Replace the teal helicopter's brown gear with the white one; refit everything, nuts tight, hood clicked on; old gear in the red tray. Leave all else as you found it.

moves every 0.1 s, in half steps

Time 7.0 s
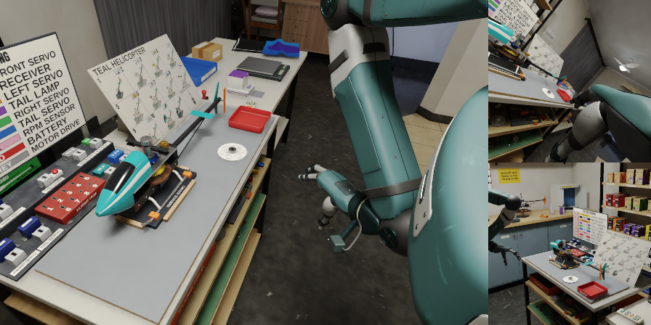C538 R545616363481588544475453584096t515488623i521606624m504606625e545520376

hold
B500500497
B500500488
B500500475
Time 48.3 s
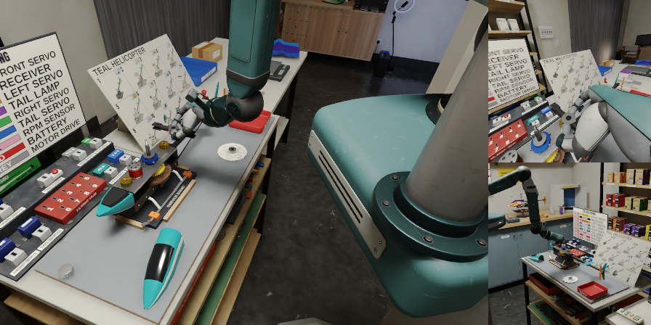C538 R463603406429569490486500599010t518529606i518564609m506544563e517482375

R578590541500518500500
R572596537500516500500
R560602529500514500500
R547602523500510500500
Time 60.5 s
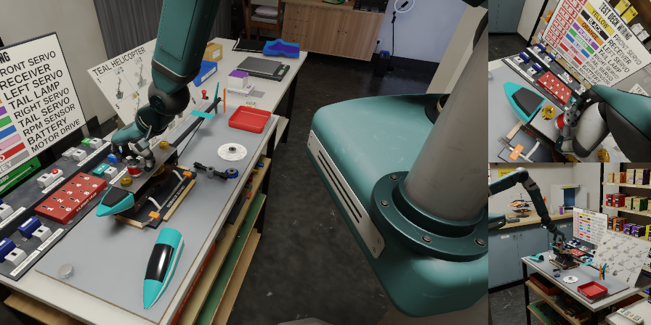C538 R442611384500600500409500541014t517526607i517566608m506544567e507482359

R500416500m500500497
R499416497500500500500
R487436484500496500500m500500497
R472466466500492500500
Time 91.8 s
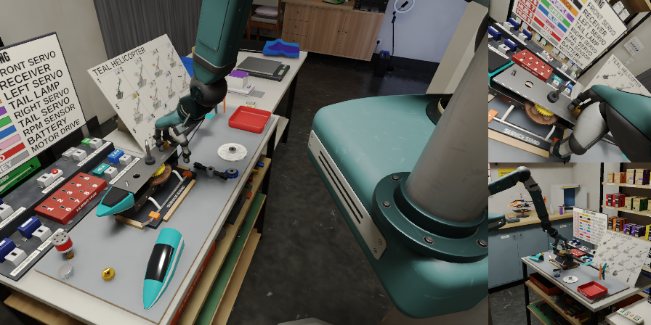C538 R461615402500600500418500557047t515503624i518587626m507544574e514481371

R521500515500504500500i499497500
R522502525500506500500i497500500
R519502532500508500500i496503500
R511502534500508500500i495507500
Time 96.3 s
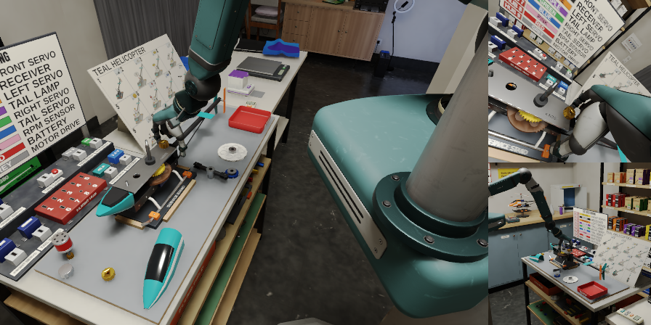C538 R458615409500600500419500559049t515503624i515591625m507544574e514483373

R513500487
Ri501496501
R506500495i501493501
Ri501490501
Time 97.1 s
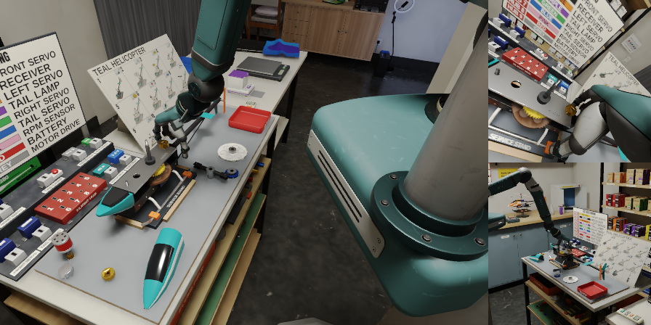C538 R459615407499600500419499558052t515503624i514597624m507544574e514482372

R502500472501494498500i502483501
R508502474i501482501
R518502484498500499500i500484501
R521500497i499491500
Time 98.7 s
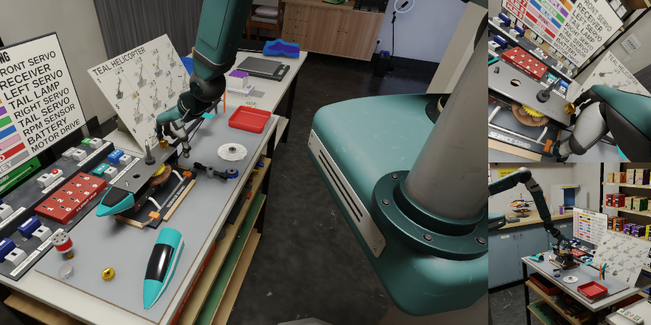C538 R460615408500600500419500558053t515503624i513598624m507544574e515482372

R496500471i504489502
R506500473498496499500i503487502
R517500482i501487502
R521502495500500500500i499488501
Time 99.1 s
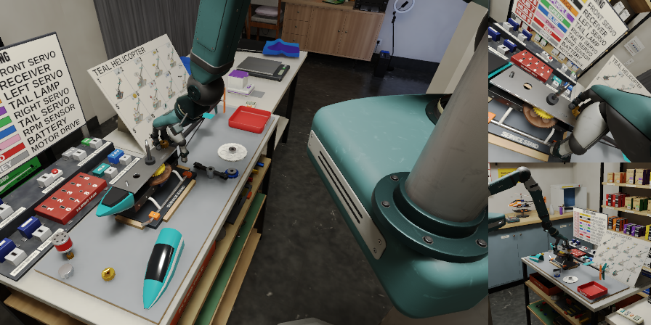C538 R460615403500600500417500556048t515503624i517589626m507544574e514481370

R522500507500504500500
R521500515500506500500i498497500
R522500525500508500500i498501500
R516502530500508500500i498505500
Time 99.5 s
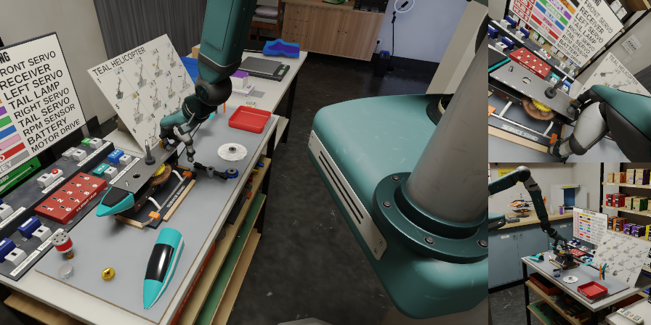C538 R464615404500600500419499559044t515503624i517579626m507544574e515480372

R506502531i498509499
R495502525i498510499
R474502524i499510499
R457500521i500507499
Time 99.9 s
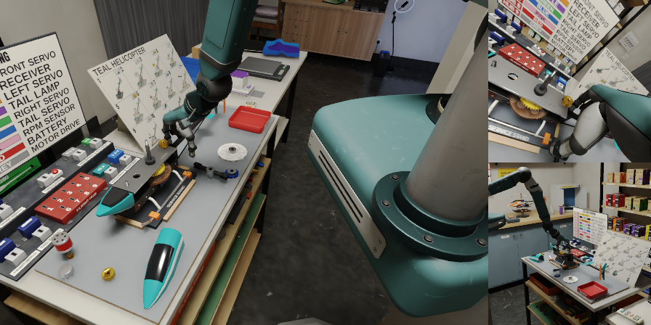C538 R463615410500600500420500561048t515503624i514589625m507544574e516482374

R447498517500496500500i501504500
R449500514i501500500
R468500507500498500500i501498500
hold
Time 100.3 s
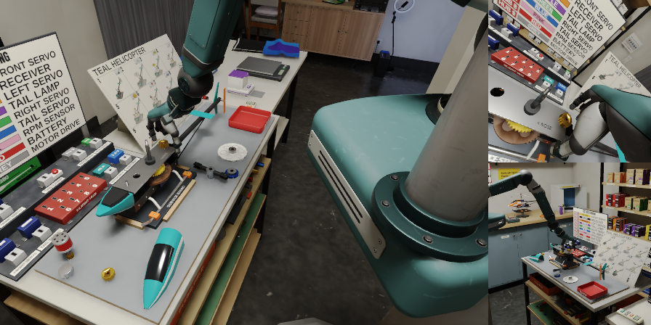C538 R453615413500600500419500559050t515503624i515592625m507544574e514486374

R498498499
hold
hold
hold
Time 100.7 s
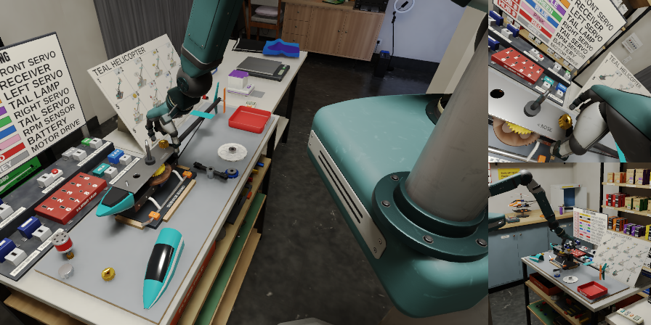C538 R453615413500600500419500559049t515503624i515591625m507544574e513486373

R500502500t501504496i500494492
Rt501505493
R500504500t500504493i500496492
R500504500t500504493i500496493
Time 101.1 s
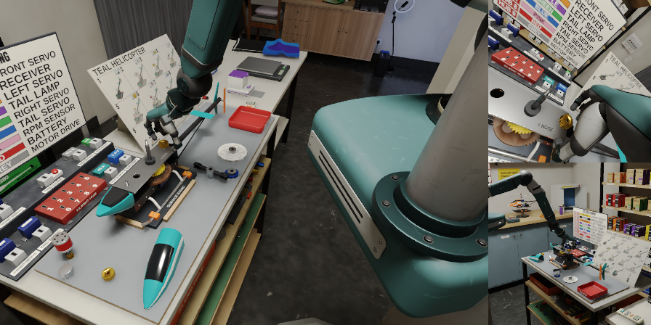C538 R453616413500600500419500559040t516509617i515583616m507544574e513486374

R502506501t500505491i500495493
R502506501t500505492i500496493
R500506500t500505494i501496496
R500506500t501504496i501496498
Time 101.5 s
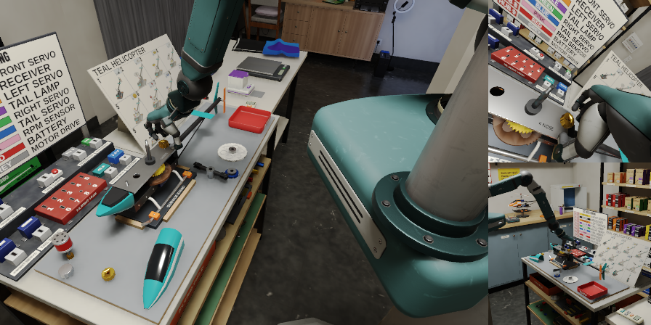C538 R453617413500600500419500559030t516515608i516577608m507544574e513487374

R501506498t501505498i501496500
R501506498t501505499i501495500
Rt500505500i500495500
Ri500495500
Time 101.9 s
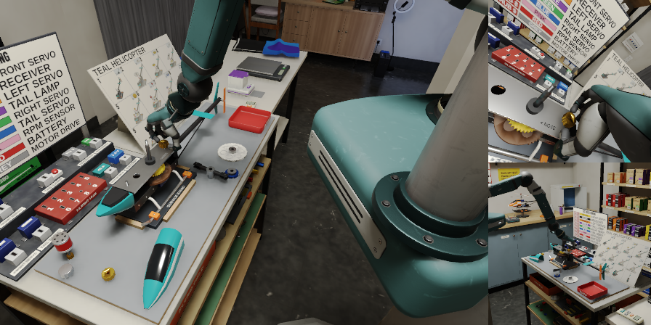C538 R453618413500600500419500559021t516521606i517571608m507544574e513488374

Rt500502500i500495500
Ri501495500
Rt501503500i501495500
Rt501504500i501495500
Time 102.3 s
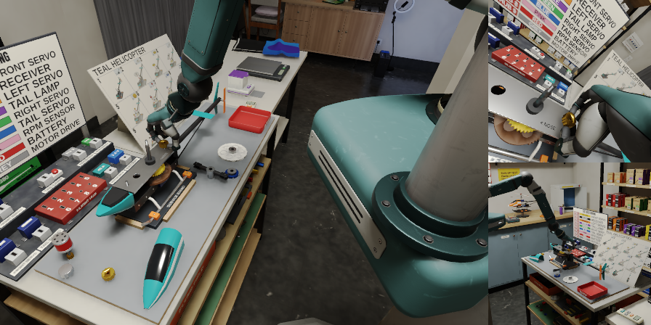C538 R453618413500600500419500559015t517524607i518565608m507544574e513488374

Rt501504500i499500500
Rt500504500i499501500
Rt500504500
Rt500504500
Rt500500499i501497499
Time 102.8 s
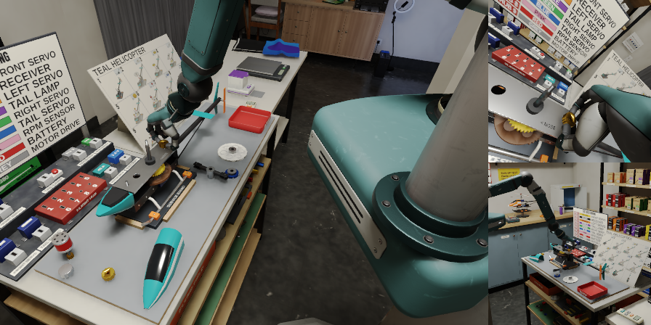C538 R453618412500600500419500559011t517529607i517567608m507544574e513488374

R500498500t500502498i501494497m500500498
R502492501t500504498i501492497m500500497
R502470501i501494498m500500497
R507452504t501506498i501494498m500500497
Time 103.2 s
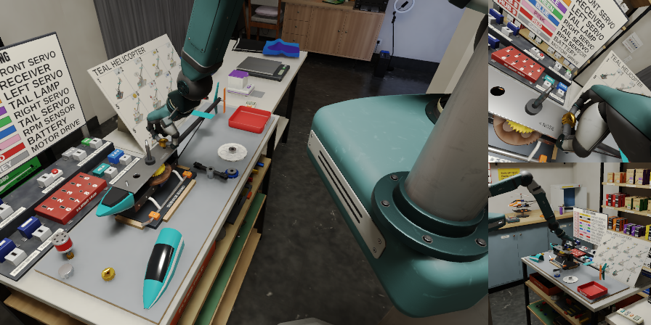C538 R453616413500600500419500559011t517528606i518564608m507544571e513486374

R530458520500506500500m500500497
R558482542500514500500m500500497
R584506565500520500500m500500497
R599518575500524500500
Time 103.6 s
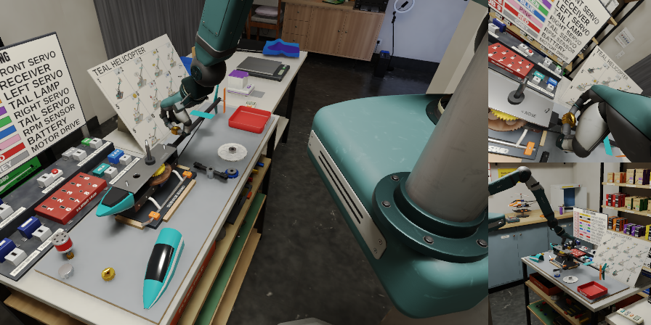C538 R463611420500600500424500565011t518529606i518564608m507544567e519481377

R607528578500524500500m500500497
R609532579500526500500
R609538579500526500500
R607542578501526498500m500501498
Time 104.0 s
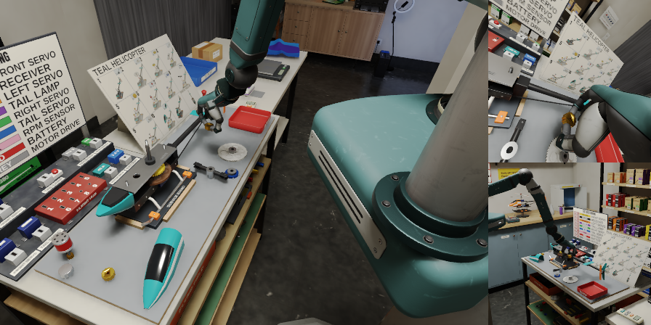C538 R485618436500600500438500578011t518529606i518564608m507544564e528484388

R605548576501524498500
R604556575501524498500
R598566569500522500500
R590572564500520500500
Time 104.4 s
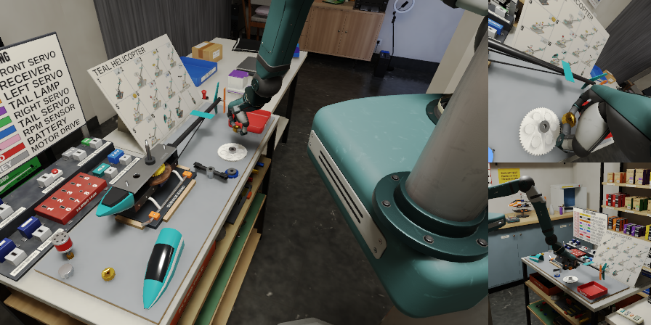C538 R505629451500600500452500588011t518529606i518564608m507545563e538495399

R570578550500516500500
R547576534502510501500
R525564517
R512546508503502499500
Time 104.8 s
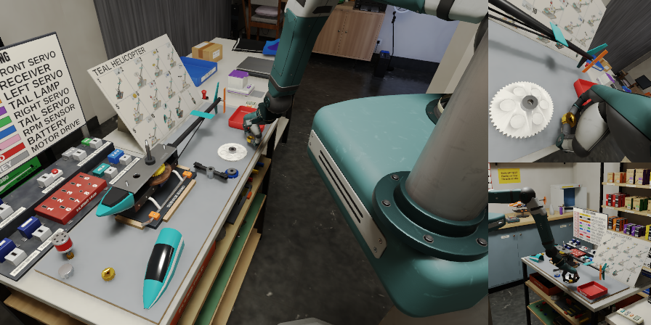C538 R515644458500600500459500591011t518529606i518564608m507545563e543509404

R503526502
R502510501500500500500
hold
hold
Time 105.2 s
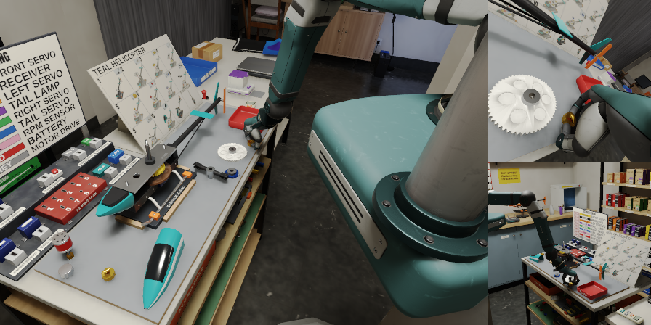C538 R515647459500600500460500592011t518529606i518564608m507545563e543513405

R500500500t500504498i501495498
R500498500t500501499i500498499
Rt500499500i500501500
R498494499t500496500i500503500
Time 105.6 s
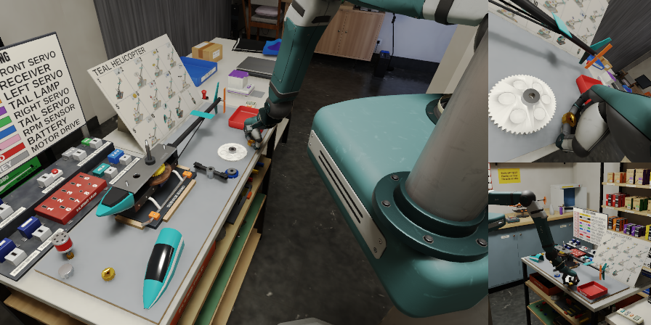C538 R516647459500600500460500591012t518528606i517565608m507545563e543512405

R498480499t499494501i499505500
R498464499t497487501i498513499m500499505
R495442494t498491501i499510500m500499506
R484422484499498502500t499495500m500500506
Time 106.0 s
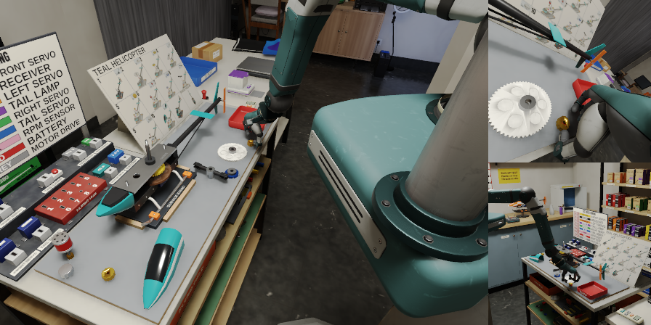C538 R515640458500600500460500591028t516517607i516577608m507544567e543506404

R462408467501494503500m500500506
R441404448499492504500m500499505
R424410431497490505500
R415420423496488507500
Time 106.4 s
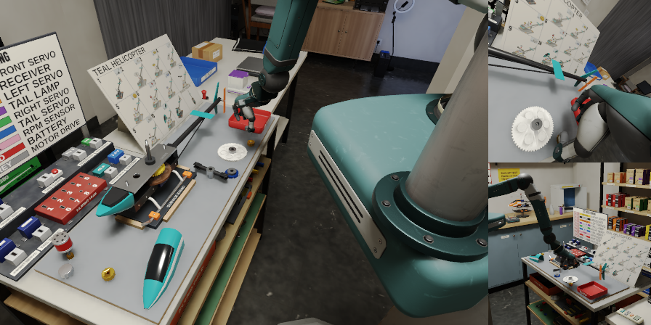C538 R504621449497600500455499589029t516516607i516578608m507543573e539487397

R408432418496486507500
R403440415496486507500
R402446414494486508500m500501501
R400452413494486508500
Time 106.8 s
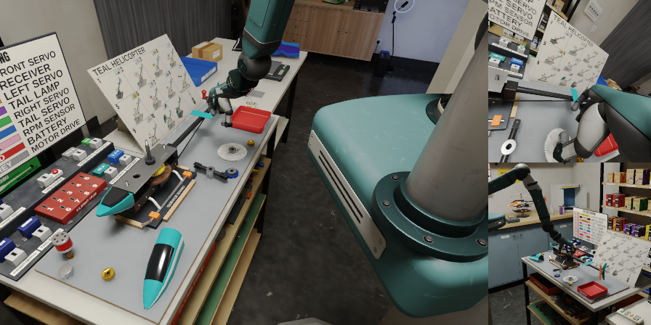C538 R486608432492600496446499584029t516516607i516578608m507543574e531476385

R398456409493484507500
R396460407493484507500
R396464407493484507500
R399470410493486507500
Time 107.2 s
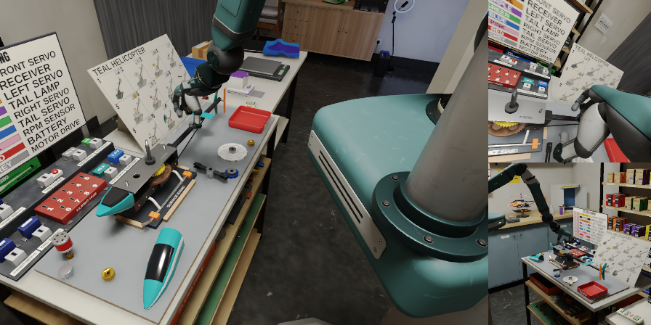C538 R465600413488599491437500578030t516516607i516578608m507544575e523470373

R408476418494486505500
R420486429494488505500
R439504447497492505500
R462528464498496503500
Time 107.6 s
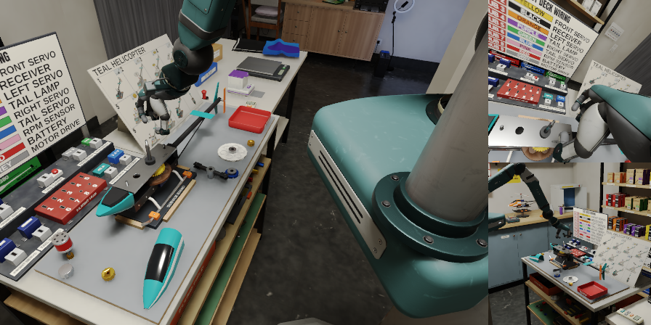C538 R449597399486598487431500573030t516516607i516578608m507544575e517470365

R481558482499498502500
R494580491
R499576497
R501560498
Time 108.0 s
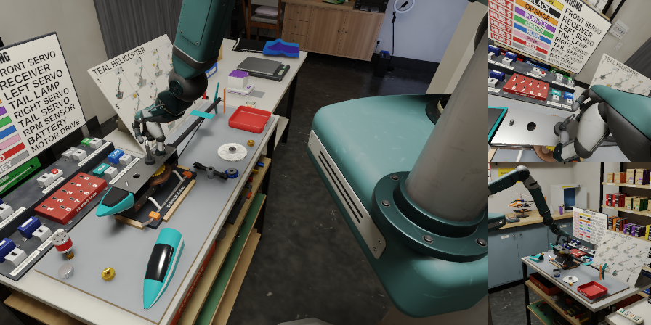C538 R447611397485598485430500572030t516516607i516578608m507544575e511481366

R503532499
hold
R500500500
R500500500
R500502500t501506499i500495500
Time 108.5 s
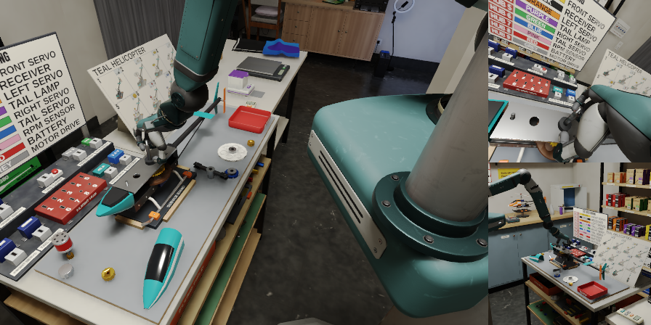C538 R447615397485598486430500572030t516516607i516578608m507544575e510485367

R502512501
R502524501i501495500
R500526500t500502500i500495500
R499518502t500501500i501495500
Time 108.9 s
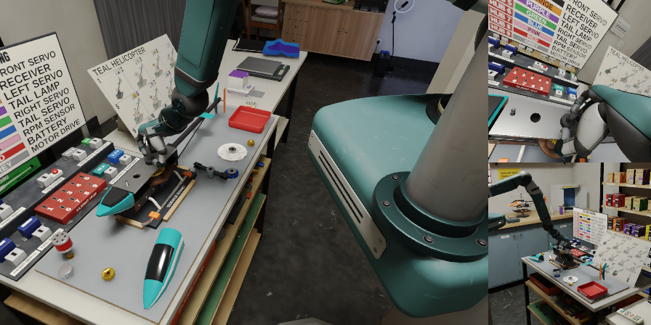C538 R447619397485598486431500572021t517522606i517571608m507544575e509488368

R500508500t500501500i500495500
Rt500496500i501495500
Ri501495500
R500500500i501495500
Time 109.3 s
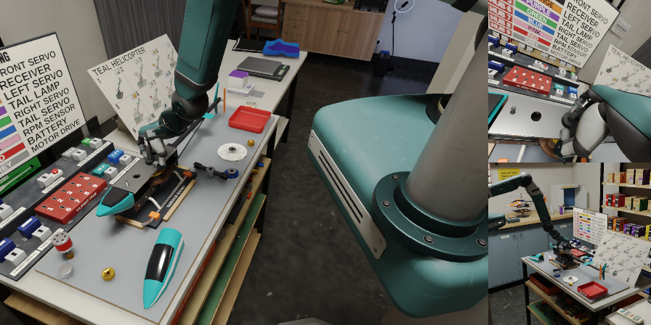C538 R447620397485598486431500572020t517520606i518565608m507544575e508489368

Rt500503500i500498499
Rt501510498i501493496m500500497
Rt501517495i502488492
Rt502518493i504483490m500500497
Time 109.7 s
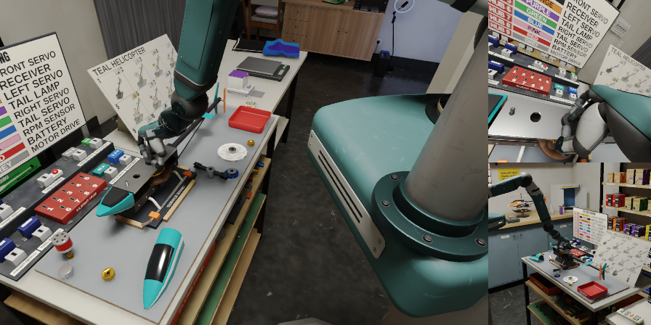C538 R447620397485598486431500572011t517527605i518563607m507544572e508489368

Rt501514495i503484491m500500497
Rt502517494i504481490m500500497
Rm500500497
Rt502516493i504480489m500500497
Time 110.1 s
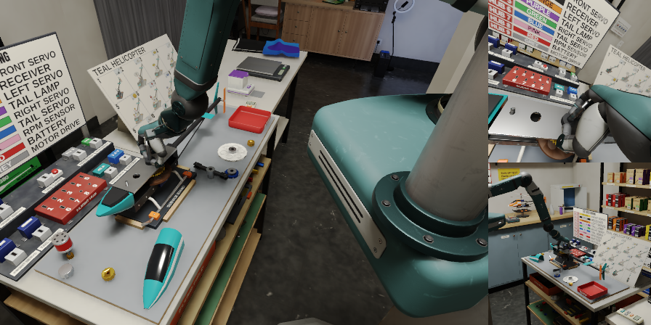C538 R447620397485598486431500572010t517529606i518563608m507544569e508489368

Rt502516492m500500497
hold
R501498498i504480487m500500497
R501470498
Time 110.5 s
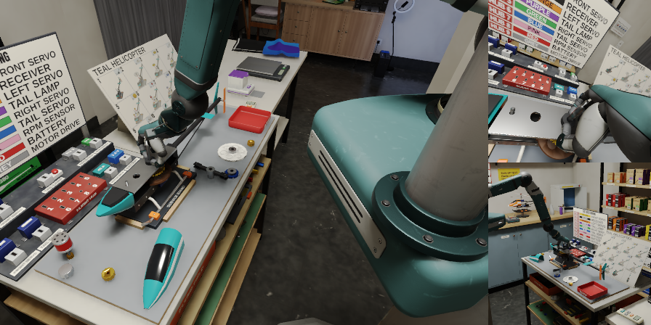C538 R447619397485598486431500572010t517529607i518563609m507544565e508489368

R501438498
R503406499m500501498
R503394499
R501400498
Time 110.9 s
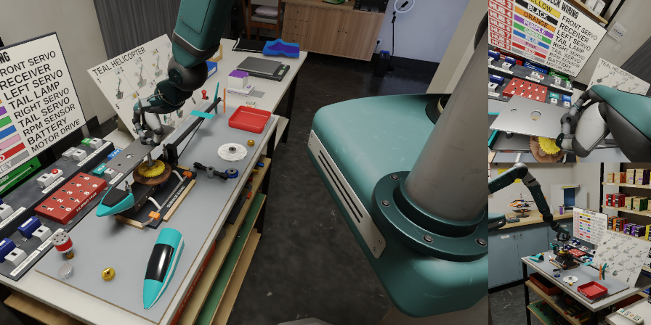C538 R447601397485598486431500572010t519529607i518563609m507545562e514475365

R504420498
R523456494
R548498487500502500500
R572538479500504500500
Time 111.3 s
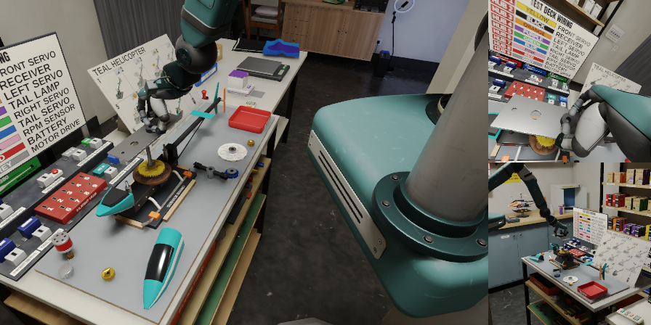C538 R454595395485598486431499573010t519529607i518563609m507545562e519466362

R586564474500506500500
R587582472498506499500
R580592475498506499500
R572600479
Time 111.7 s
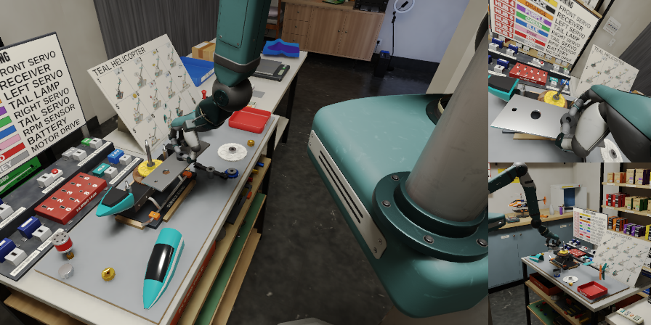C538 R471612390484598486434500575010t519529607i518563609m507545562e516473367

R566604482500504500500
R552608484500504500500
R539608488500504500500t499516491
R526598494
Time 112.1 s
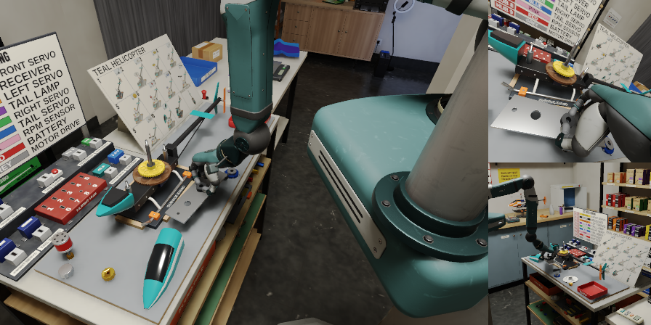C538 R481635387484598486436500577010t519529607i518563609m507545562e510493373

R515582496
R508562498
R503544499
R501522503
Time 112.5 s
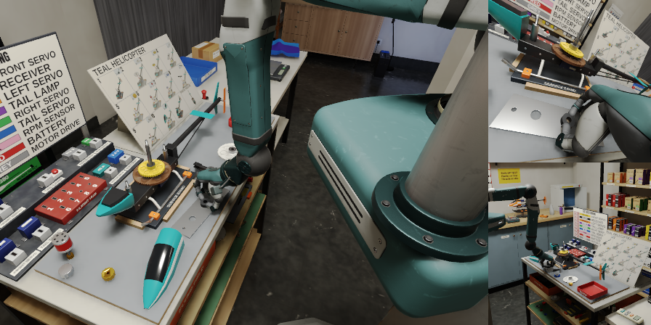C538 R482647386484598487436500577010t518529607i518563609m507545562e508507376

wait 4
R500500500t499508496i502489494
Rt499500500i500499500
R500498500t500498500i500502500
R500494500t500495501i500504500
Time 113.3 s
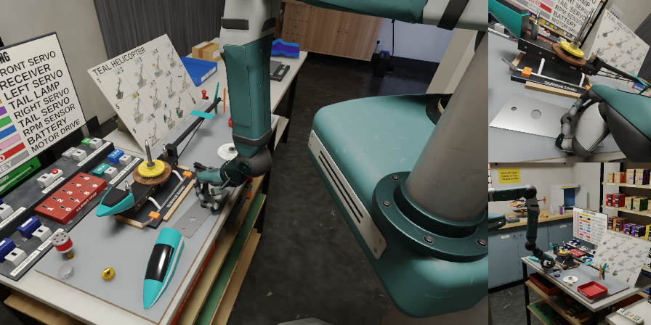C538 R482647386484598487436500577012t518528607i517564609m507545562e508508376

R500482500t499490501i499511499m500499503
R500464500t497489500i498513499m500499506
R496440502t498494499i499509499
R489416505i499503500m500500506
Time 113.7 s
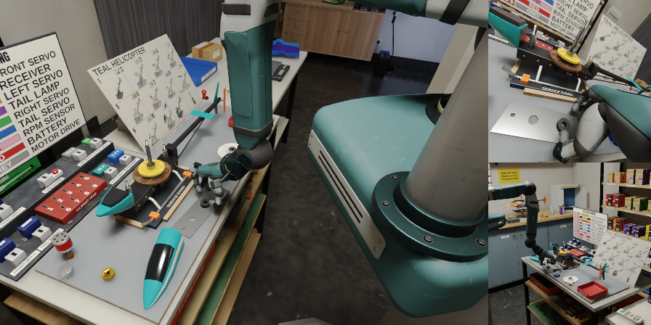C538 R482640387484598487436500577028t516517607i516577608m507544567e509501375

R473394508499500502500m499500506
R455382513498500503500i500499500
R434382518498500503500m500500503
R419388523496500502500
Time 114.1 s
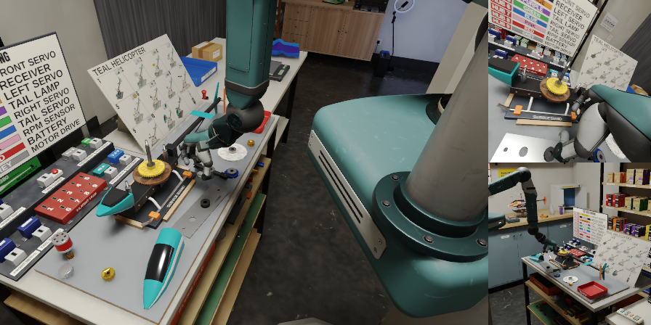C538 R473617389482597486436499577028t516517607i516576608m506544573e514479370

R407402526496500502500
R406416528497500505500
R412436527
R424462523498502503500
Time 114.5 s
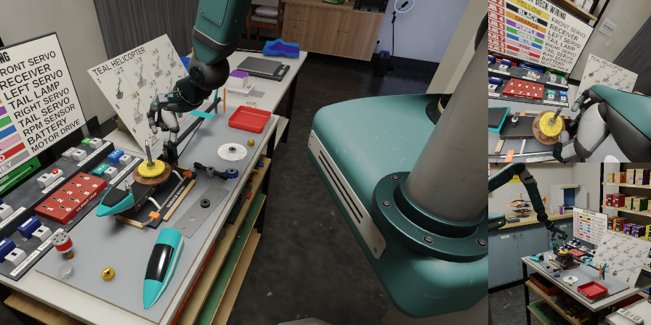C538 R454599395480597484437500577028t516517607i516576608m506544574e517469364

R449504514
R473544508499500502500
R489576502
R497590501
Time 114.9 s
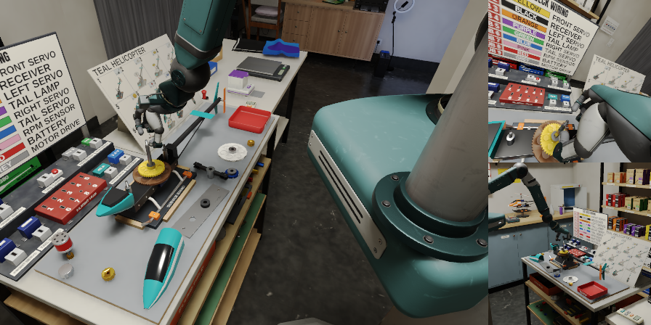C538 R447606397479596483437500577028t516517607i516576608m506544574e513477365

R502582501
R502562501
R502534501
hold
